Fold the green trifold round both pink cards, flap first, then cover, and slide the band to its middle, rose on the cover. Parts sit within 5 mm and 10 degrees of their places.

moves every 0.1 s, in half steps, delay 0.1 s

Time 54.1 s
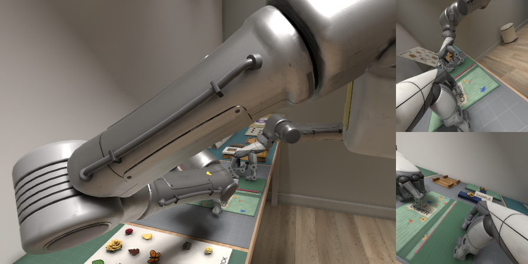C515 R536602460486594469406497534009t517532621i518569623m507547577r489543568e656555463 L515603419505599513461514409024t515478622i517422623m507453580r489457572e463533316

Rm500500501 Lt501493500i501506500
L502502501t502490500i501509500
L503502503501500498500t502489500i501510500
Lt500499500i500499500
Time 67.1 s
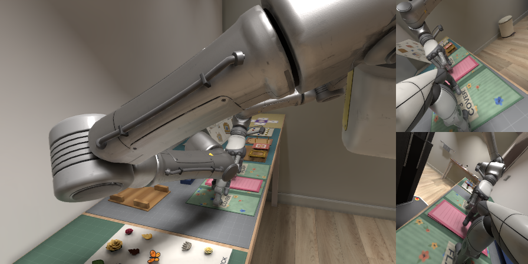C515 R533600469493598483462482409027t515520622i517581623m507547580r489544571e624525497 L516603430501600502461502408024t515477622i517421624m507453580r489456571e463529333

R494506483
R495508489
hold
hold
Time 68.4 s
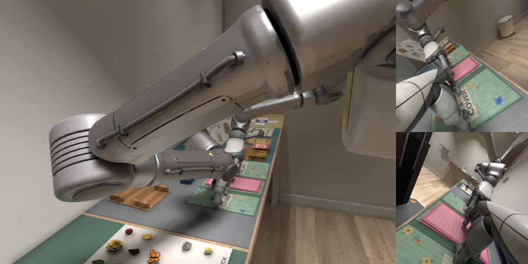C515 R530601463492598481462480410028t515520622i517581623m507547580r489544571e622528496 L516603430501600502461502408024t515477622i517421624m507453580r489456571e463529333

hold
R502498501
R503494505
R503488505
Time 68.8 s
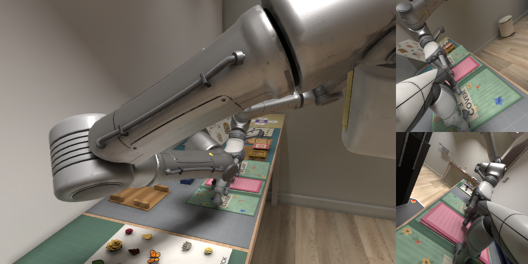C515 R530601463492598481462479410028t515520622i517581623m507547580r489544571e622528496 L516603430501600502461502408024t515477622i517421624m507453580r489456571e463529333

R501484504
R500482502
R502480500t500502500i500498500
R502478500t501506500i500495500e500482508
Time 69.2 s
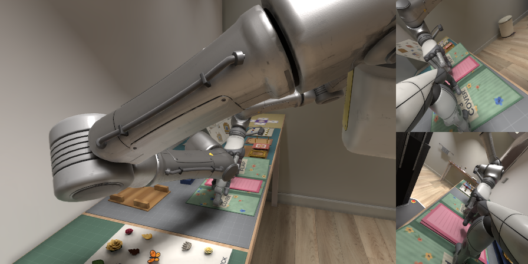C515 R531599464492598481462479410028t515520622i517581623m507547580r489544571e623527496 L516603430501600502461502408024t515477622i517421624m507453580r489456571e463529333

R501476498i501492500 Lt500501501
R505462497t501504500i501495500
R509444496t501504500i501495500
R509436494t501504500
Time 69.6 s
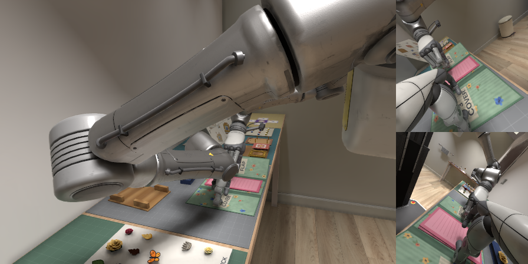C515 R531593464492598481462480410018t516526622i518574623m507547580r489544571e624523498 L516603430501600502461502408024t515477622i517421623m507453580r489456571e463529333

R509434494t500501500
R511434495t500506499i500494498m500500498r500500499
R515438501t500501500i499500500m499500500r500500501
R523460521502500500500t500505499i500496499m500500499r500500499
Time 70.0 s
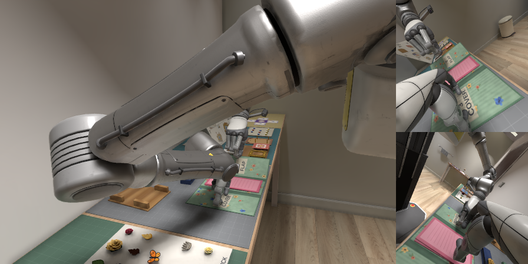C515 R534579463492598481462480410012t516530622i518570623m507547580r489544571e628515500 L516603430501600502461502408024t515477622i517421623m507453580r489456571e463529333

R534484539503500497500t500499500i500502501m500500501r500500501
R539498551505500497500
R537502551507500496500e519474502
R530504542
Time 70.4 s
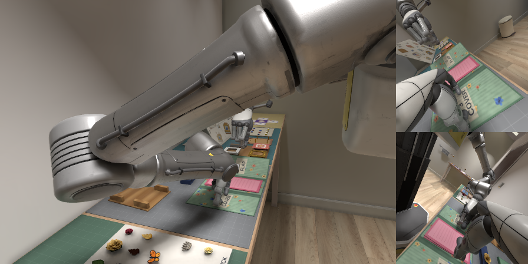C515 R540574471493598484462482409011t517531622i518570623m507547580r489543572e634508501 L516603430501600502461502408024t515477622i517421623m507453580r489456571e463529333

R521502528503500497500 Lt500500502
R509500512
hold
Lt500500501
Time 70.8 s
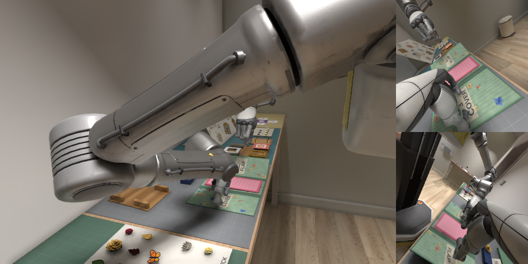C515 R545575478494599487462486409012t516531622i518571624m507547580r489544572e637505501 L516603430501600502461502408024t515477622i517421624m507453580r489456571e463529333

hold
R502500500
R506508507498500500500
R508520517496500501500
R512534526493500504500
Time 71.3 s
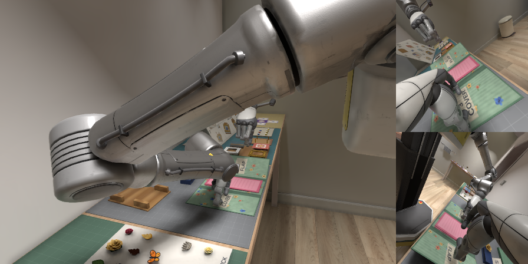C515 R545575479494599486461485409012t516531622i518571624m507547580r489544572e637505501 L516603430501600502461502408024t515477622i517421623m507453580r489456571e463529333

R516544535491500504500
R519548539491500504500
R514546534493500504500
R508542517
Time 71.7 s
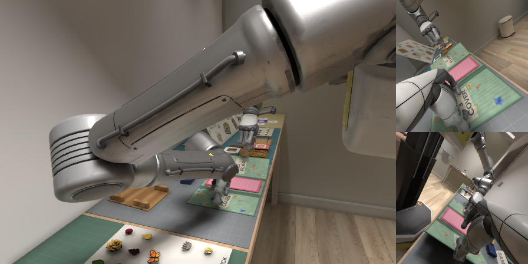C515 R548584486492598480462478410012t516531622i518571624m507547580r489544572e637511500 L516603430501600502461502408024t515477622i517421623m507453580r489456571e463529333

R500536502
R498530492500498500500
R495526487
R493516481e492508500
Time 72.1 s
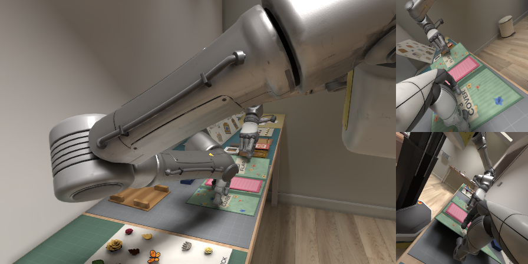C515 R549593488491597477463476410012t516531622i518571624m507547580r489544572e635517498 L516603430501600502461502408024t515477622i517421623m507453580r489456571e463529333

R491504478 Li499500501
R490484476
R490470476502502500500
R489462472504500499500
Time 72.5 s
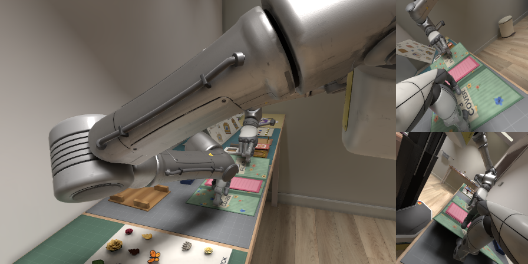C515 R547594483491597477463476410012t516531622i518571624m507547580r489544572e634518498 L516603430501600502461502408024t515477622i517421623m507453580r489456571e463529333

R488460468506500499500
R485464462506500499500
R485468460506500499500
R484474457505500497500
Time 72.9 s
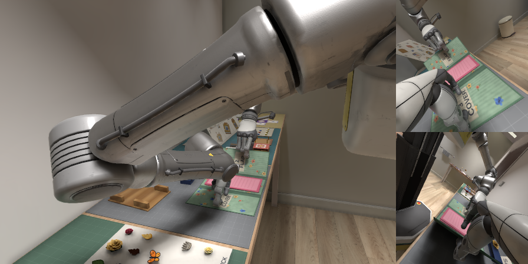C515 R544586477492598481462480410012t516531622i518571624m507547580r489544572e635513500 L516603430501600502461502408024t515477622i517421624m507453580r489456571e463529333

R481478455
R478486452501504498500
R478492450500510498500e488504501
R478502448494518499500e493510497
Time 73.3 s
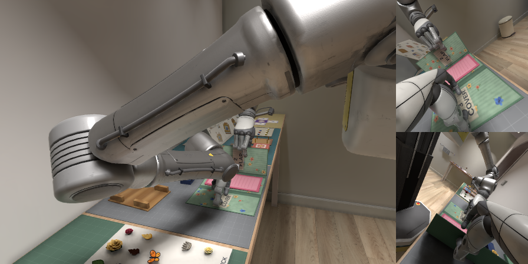C515 R541582469494599484462483409012t516531622i518571624m507547580r489544572e634512500 L516603430501600502461502408024t515477622i517421624m507453580r489456571e463529333

R479510447490524500500
R479520447488528501500t500502500
R480524451488532501500
R482530457488536501500t500502500 Li500499500
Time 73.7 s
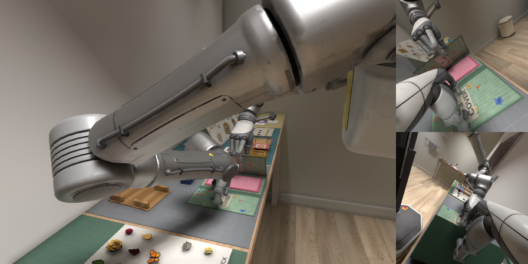C515 R536584457492598480447479418013t516530622i518571624m507547580r489544572e633516499 L516603430501600502461502408024t515477622i517421624m507453580r489456571e463529333

R485532462490538500500 Lt500499501
R489534470489538498500
R493534477491536498500
R497530486493536497500
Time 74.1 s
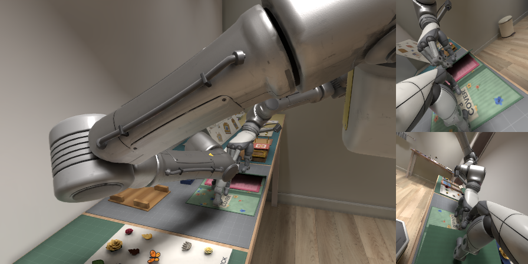C515 R532590449487596474427473437012t516531622i518571624m507547580r489544572e637523496 L516603430501600502461502408024t515477622i517421623m507453580r489456571e463529333

R498528492493538497500
R502524500493538496500
R505518505495538495500
R507516511495538495500i499501500
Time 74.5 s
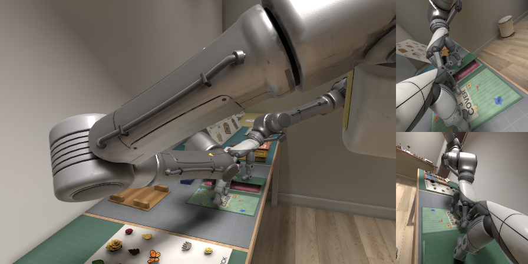C515 R531596448483595472412473460011t517531622i518570623m507547580r489544572e644532489 L516603430501600502461502408024t515477622i517421623m507453580r489456571e463529333

R508512515495538495500
R511510522494538493500 Li500500501
R512508526492538492500t500499501
R513508530492538492500
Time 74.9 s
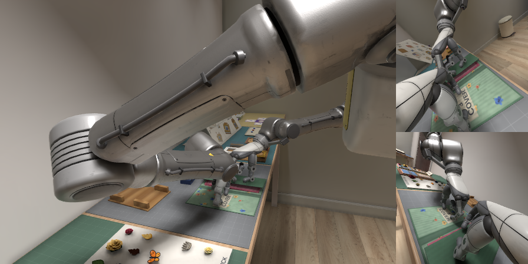C515 R533598451480594472404475486011t517532622i518571623m507547580r489544572e653543477 L516603430501600502461502408024t515477622i517421623m507453580r489456571e463529333

R513508530492538492500
R513506530494536491500t500499500 Li499501501
R515506527494536491500
R512506524494534493500t500499500
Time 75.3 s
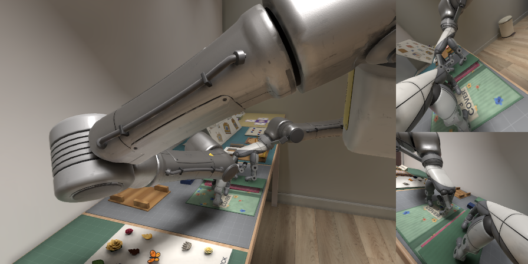C515 R535599456478593471403480511011t516531623i518571623m507547580r489544572e658551465 L516603430501600502461502408024t515477622i517421623m507453580r489456571e463529333

R511506520495528495500
R507504513497516497500t500499500 Lt500500501
hold
Rt500499500
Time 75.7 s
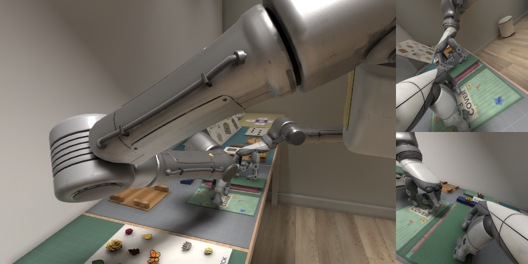C515 R537600461476593472407486533012t516531622i518571623m507547580r489544572e660557457 L516603430501600502461502408024t515477622i517421624m507453580r489456571e463529333

Rt500499500
hold
hold
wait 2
R500502498
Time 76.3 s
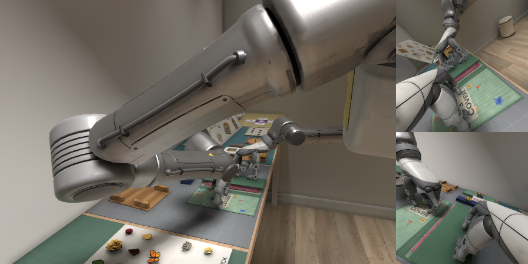C515 R537600461476593472407486534012t516531622i518571623m507547580r489544572e660557456 L516603430501600502461502408024t515477622i517421624m507453580r489456571e463529333

hold
hold
R500504498499500494500
R500508498497500488500
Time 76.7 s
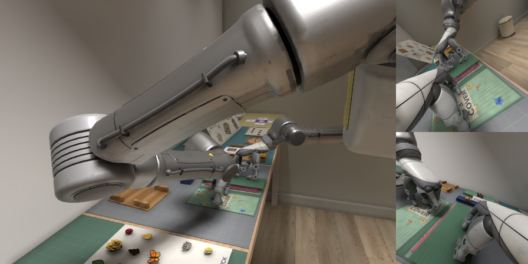C515 R537600461476593472407486534012t516531622i518571623m507547580r489544572e660557456 L516603430501600502461502408024t515477622i517421624m507453580r489456571e463529333

R498512500497500486500 L499502496
R498512500495500487500 L499492496t500498501i500502500
R500512500t499498502 L501480498t501495500i501506500
L501468498502500500500t501495500i501506500e489482498
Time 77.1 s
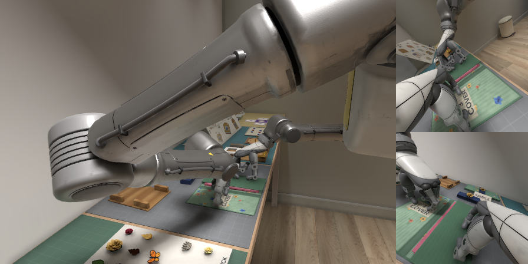C515 R537601461485594469406496534012t517531621i518571623m507547580r489544572e656556460 L516602430501600502461502408022t515476623i517423624m507453580r489456571e463528333

Rt500502501i501497500m500500499r500500498 L503460495506500499500t501494500i501505500e488480491
Rt500505500i501494499m500500496r500500497 L502454491509500496500t500497499i500503499
Rt500506500i501493498r500500497 L502452489509500496500t501494498i501506498m500500497r500500498
Rt500505500m500500497r500500497 L500454484509500496500t500499500i500501500m499500500r500501500
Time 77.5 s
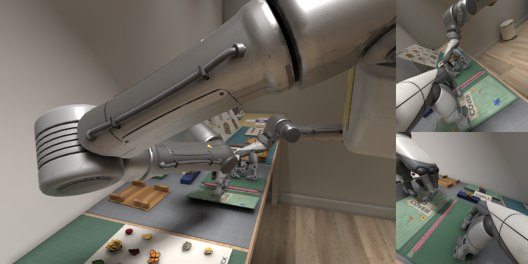C515 R537602461485594469406497534007t517534620i519567622m507547577r489544569e656556461 L517593429503600507461507408013t516470622i518429623m507453580r489456571e460525331

Rt500501501i499500500m500500497r500500497 L498464472513500495500m500500501r500500501
Rt499493502i499507502m500499503r500500503 L493474461515500494500r500500501
Rt498491503m500500505 L492482459513500493500
Rt498490503i499506502 L494488466511500493500
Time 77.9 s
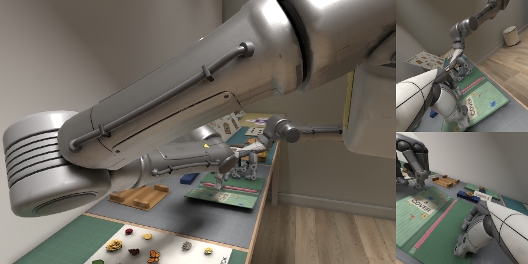C515 R537602461485594469406497534004t518536620i519567622m507546577r489543569e656556461 L516586423506599516462517409012t516469622i518429624m507453580r489457571e459525320

Rt498490503i499505502 L498494482
Rt498490503
Rt498490504i499504503
Rt498490504i499504503
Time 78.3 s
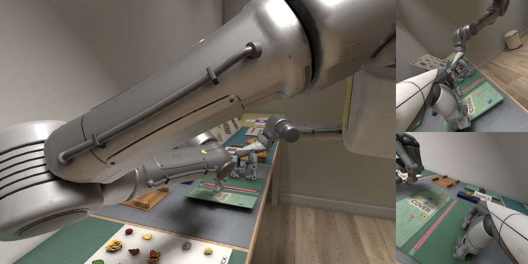C515 R537602461485594469406496534009t517533621i518570623m507547580r489544571e656556461 L515585420508598519462521410012t516469622i518429624m507453580r489457571e459526313

hold
Rt498490504i499505502
L500506498502500500500t499503500i499497500
Rt498490504 L500518498506500499500t499505500i499495500
Rt498489503 L498532499510500498500
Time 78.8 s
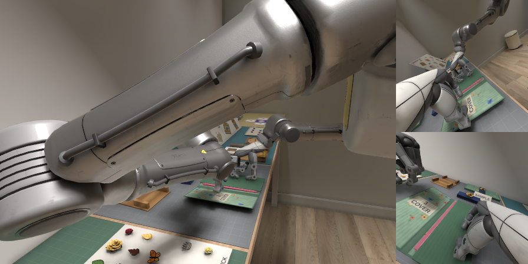C515 R537601461485594469406496534010t517532622i518571624m507547580r489544571e656556461 L515585420508598520462522410013t516470622i518429624m507453580r489457571e459527312

L494542499511500495500
L495544497511500495500
L498538499508500498500
Rt498489504 L500532500504500499500
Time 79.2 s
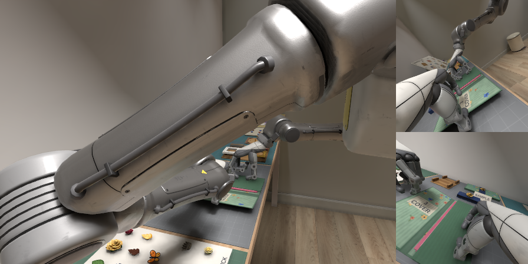C515 R537601461485594469406496534011t517532622i518571624m507547580r489544571e656556461 L514594420511596527463529412019t516474622i517425624m507453580r489457571e464535307

Rt498489504 L500528502
Rt498488504i499503501 L503522505
L507516511
L508510517
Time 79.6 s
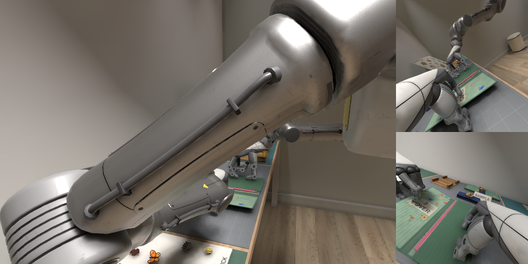C515 R536601461485594469406496534012t517531622i518572624m507547580r489544571e656556461 L514600421512595528463531412019t516474622i517424624m507453580r489457571e467539307

L511502520
Ri499502500 L510490518
L508474515
Ri500501500 L507462513498500500500
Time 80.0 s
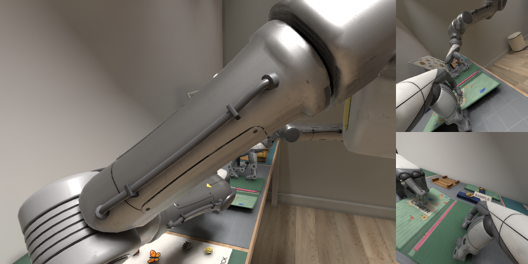C515 R536601461485594469406496534012t517531622i517572624m507547580r489544571e656556461 L516601425511595528463530412019t516474622i517424624m507453580r489457571e468541310

L508454515496500501500
Rt498488504i500499500 L509454521495500503500
L512456524493500504500
Ri500498500 L515458527493500504500e482462554
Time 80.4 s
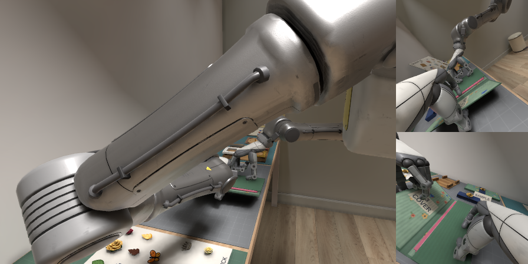C515 R536601461485594469406496534013t516531622i517573624m507547580r489544571e656556461 L517592428511596526463528411019t516474622i517424624m507453580r489457571e465536316

L516462531493500504500
L517466537493500504500
L517470539493500504500
Rt498487504 L520474541493500504500
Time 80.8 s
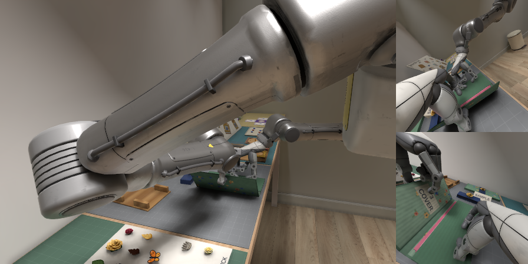C515 R536601461485594469406496534012t516531622i518571624m507547580r489544571e656556461 L520584435508598520462522410019t516474622i517424624m507453580r489457571e462529328

L520480543492500502500
L518486541494500501500
L514490534
L511492522t500500499
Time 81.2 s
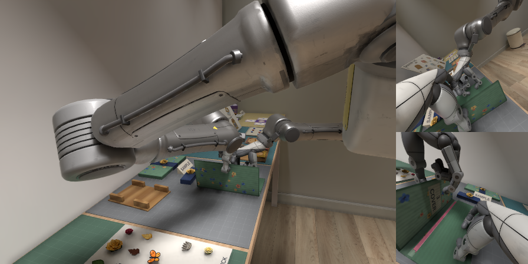C515 R536601461485594469406496534012t516531622i518571624m507547580r489544571e656556461 L524581444506599515462516409020t516475623i517424624m507453580r489457571e462524341

hold
hold
Lt500499500
hold
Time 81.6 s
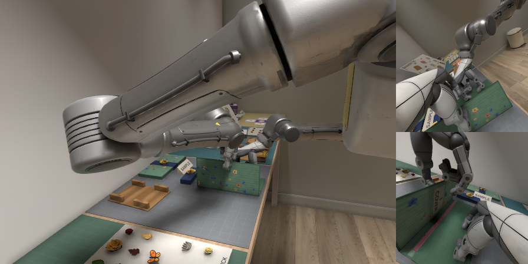C515 R536601461485594469406496534012t516530622i518571624m507547580r489544571e656556461 L525580447506599515462516409020t515475622i517424624m507453580r489457571e463523344

L497500505498500500500t500501500i501504500
L491500514t500498500i500503499
Rt498488504 L484502526499500502500t500495499i500505498m500500498r500500498
L477504534t501492499i501506498m500500496r500500497
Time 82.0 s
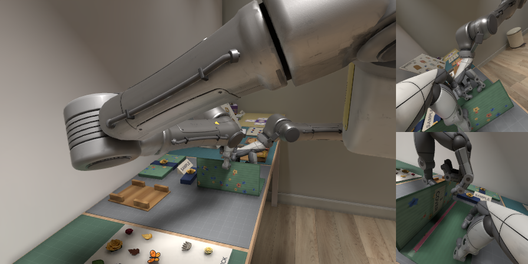C515 R536601461485594469406496534012t516530622i518571624m507547580r489544571e656556461 L525580448506599514462515409020t515476622i518427624m507453580r489457571e463522345

L473506541498500500500t500493498i501505498r500500497
L469508544t500493499i501506499m500500497r500500497
L474512545t500494499m500500497r500500497
L481514543t499502502i499496503m500500502r500500504
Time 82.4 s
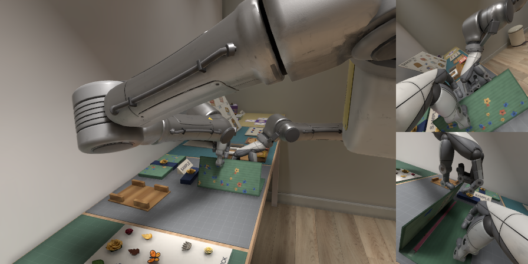C515 R536601461485594469406496534012t516530622i518571624m507547580r489544571e656556461 L519581455506599513462514409009t517468621i519433621m507453576r489457568e464518352

R501508498 L489516540t499505502m500499504
R498502500500498502500 L496518534r500500504
R499496504501498504500 L500516525t500503501i500498500m500500502
R504492509503500505500t498491503 L502510516m500500502
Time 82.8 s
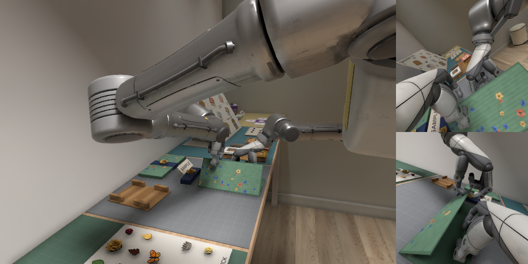C515 R536601462485594469406496533015t516528623i518571624m507547580r489544571e655556462 L516585465506599512462514409013t516470622i518430624m507453578r489457571e468517359

R513490522504500507500t499495502 L502508510
R526492539502500508500t500499501 L506508507
R529496547501500506500t500502500 L506512507
R523498538501500504500t501504499 L506516509t500499500
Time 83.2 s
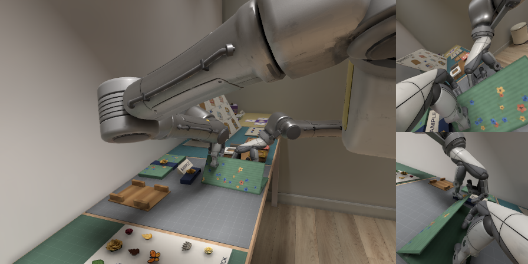C515 R539599467481594470406492533022t514521626i518571624m507547580r489544571e659552463 L516588469506599513462514409014t516471623i518429624m507453580r489457571e470518362

R515498521t501505499 L507524511e516510517
R506498507502500501500t501506497 L507532513t501498499e521514520
R499494496502500501500t501505497 L505540511m499501500e523522517
R493490487501500504500t501504498 L504548507e524528513
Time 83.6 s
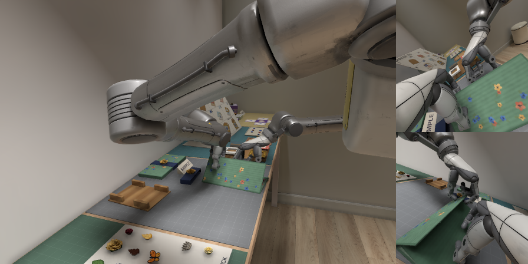C515 R542599473480594471406490533016t516527624i518571624m507547580r489544571e663548466 L517591472505599513462514409015t516472622i518429624m507452579r489457571e472519365

R486490475501500506500 L500558502t501496501m499501502e523530509
R473494457 L500566498t501494501m500501505e522532505
R468502452500500502500 L499568496t501492501m500502506e519534504
R507504521498500500500 L497504505500500500500t500495502i499497500m500502507
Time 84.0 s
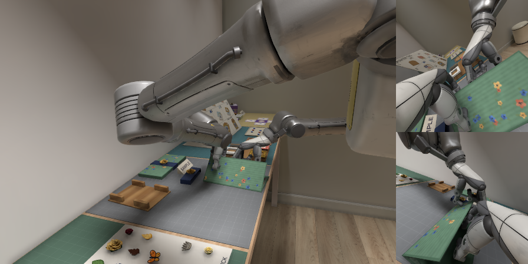C515 R539597467477593473407487533012t516530622i518571624m507547580r489544571e661552462 L518592474505599515461516409018t516474621i518429624m506452575r489457571e474521366

R514504532500496498500 Lt501492503m500502509
L500508508
Lm500500502
Lt500499501m500500502
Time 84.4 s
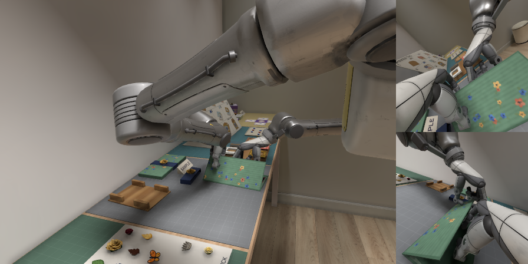C515 R540598470477593471407487534012t516531622i518571624m507547580r489544571e662551463 L517591476505599515461516409014t516470622i517426624m506454582r489457571e474521366

L503504493
L501502496t500501500
L501500496t500503500
R500498498 Lt500500499i500504500m500499499
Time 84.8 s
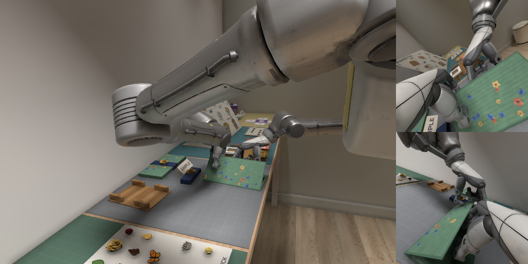C515 R540597470477593472406487533012t516531622i518571624m507547580r489544571e663550463 L518591475505599516461516409013t516469623i517425624m507454583r489457571e474521366

R503498505494502499500 Lm500499498
R508502515484506500500 Lm500500499
R511506522475508500500 L501502498m500500499
R512506526471508501500
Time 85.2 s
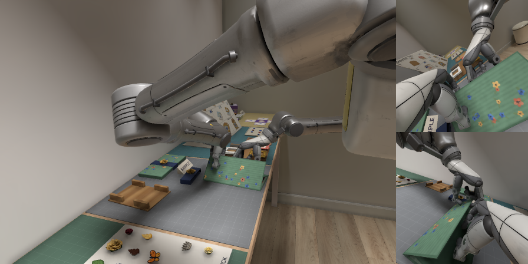C515 R541597471477592469407488534012t516531622i518571624m507547580r489544571e663548465 L518591475505599516461516409013t516470622i518428624m507453581r489457571e474521366

R509510521478506501500
R505514511486502503500
R503514503490500502500 L504496499498502499500
R502512501494500501500 L509490504498504499500
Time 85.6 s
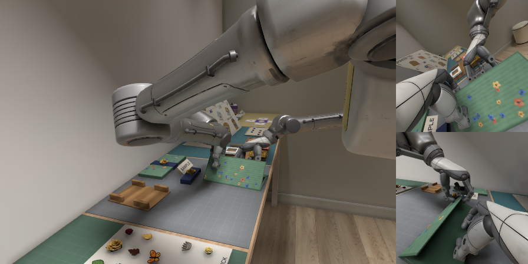C515 R543600475474585454409495540012t516531622i518571624m507547580r489544571e664543470 L518591475505599516461516409012t516469622i518429624m507453580r489457571e474521366

R502510500 L513484511498506499500
L516478515496508501500
R501504498500500500500 L515480513496508501500
Rt500499501 L513482511498506499500
